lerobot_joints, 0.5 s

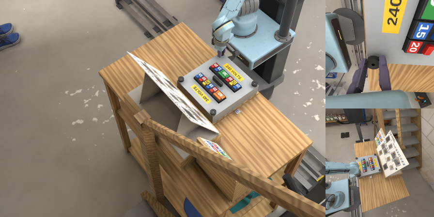R joints -72 14 -49 129 2 50 72, 366 167 87, 0 0 -100, 95 30 0, 25. Torso joints 452. Base. Camera 1253 1090 1613, -27 -47 -84, -81 59 -6
{"j1.pos": -71.6, "j2.pos": 13.9, "j3.pos": -48.9, "j4.pos": 128.9, "j5.pos": 2.1, "j6.pos": 49.8, "j7.pos": 71.7, "grip.pos": 35, "t1.pos": 451.8, "forward.pos": 0.0, "left.pos": 0.0, "turn_left.pos": 0.0}

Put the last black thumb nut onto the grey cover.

{"j1.pos": -84.2, "j2.pos": 19.2, "j3.pos": -67.4, "j4.pos": 130.9, "j5.pos": 12.5, "j6.pos": 51.2, "j7.pos": 120.4, "grip.pos": 0, "t1.pos": 451.8, "forward.pos": 0.0, "left.pos": 0.2, "turn_left.pos": 0.0}
